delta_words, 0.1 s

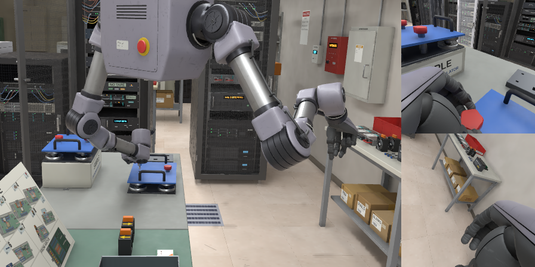R 441 366 1329, 0 100 0, 67 0 74, 31, tips 15 24 125, 22 69 125, 5 69 125, -11 40 66, -27 37 59. L -245 566 1828, 29 77 56, 88 1 -48, 26, tips 15 -26 124, 22 -67 125, 5 -68 125, -12 -43 56, -28 -40 51. Base. Camera 668, 1 23 97, 100 -4 0

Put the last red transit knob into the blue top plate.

R right 0 tipaway 0 open 1t500500500i500501500m500500500r500500499l500500500 L down 8 tipaway 0 close 15t505460482i498523492m500520491r500500500l500500500 B500500500
